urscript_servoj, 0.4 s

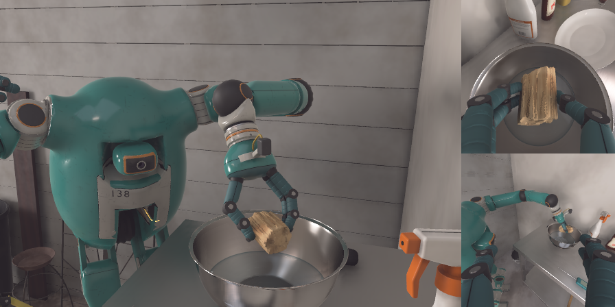R joints 56 71 24 99 -47 94 -121, 394 -271 1270, 14 93 -34, 99 -11 11, 126, tips 0 -75 146, 12 74 147, -12 74 147. L joints 109 48 -71 87 -112 78 -34, 655 80 1052, 58 -3 -81, -14 -99 -6, 46, tips 0 31 145, 12 -32 146, -12 -32 146. Torso joints 444. Camera 1161 -257 1352, -85 45 -28, 47 88 0
servoj([0.9746, 1.2322, 0.4189, 1.7343, -0.8200, 1.6353, -2.1091]) # right
rq_move(0) # right
set_thumb([0.000, -0.075, 0.146]) # right
set_index([0.012, 0.074, 0.147]) # right
set_middle([-0.012, 0.074, 0.147]) # right
servoj([1.9081, 0.8419, -1.2445, 1.5253, -1.9558, 1.3618, -0.5857]) # left
rq_move(163) # left
set_thumb([0.000, 0.031, 0.145]) # left
set_index([0.012, -0.032, 0.146]) # left
set_middle([-0.012, -0.032, 0.146]) # left
set_torso([0.444])

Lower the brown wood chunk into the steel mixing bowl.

servoj([1.8470, 0.8334, -1.2713, 1.5525, -2.0170, 1.3146, -0.5429]) # left
rq_move(192) # left
set_thumb([0.000, 0.022, 0.143]) # left
set_index([0.012, -0.023, 0.145]) # left
set_middle([-0.012, -0.023, 0.145]) # left
